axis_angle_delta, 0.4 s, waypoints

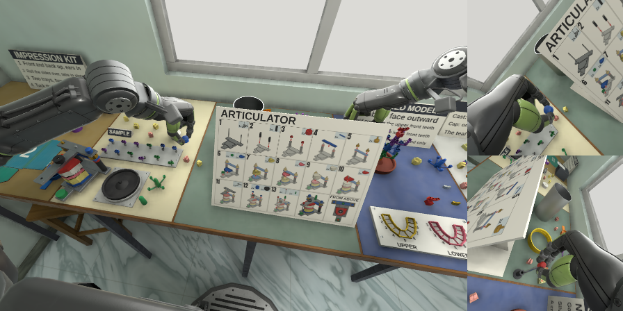R 578 -254 155, 0 -1 -100, 24 97 0, 5, tips 15 35 124, 24 55 126, 6 56 125, -10 41 57, -22 42 52. L 447 203 177, 0 0 -100, -93 36 0, 4, tips 16 -33 124, 16 -60 126, 7 -45 63, -10 -43 56, -22 -42 50. Base. Camera 100 13 557, 63 11 -77, 17 -98 0

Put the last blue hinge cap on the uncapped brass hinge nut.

right position: -1.9 2.0 8.9; rotation: 0.02 0.02 -1.00 10.4; gripper: 0.0; thumb: 0.1 0.8 -0.2; index: -0.1 -0.4 -0.1; middle: 0.0 -0.3 -0.1; ring: -0.1 0.1 -0.1; little: 0.1 -0.1 0.1
left position: 0.0 0.1 0.7; rotation: 0.32 0.89 0.33 0.1; gripper: 0.0; thumb: 0.0 -1.2 -0.4; index: 0.2 1.2 -0.4; middle: 0.0 0.0 0.0; ring: 0.0 0.0 0.0; little: 0.1 0.1 0.0
base: 0.0 0.0 0.0
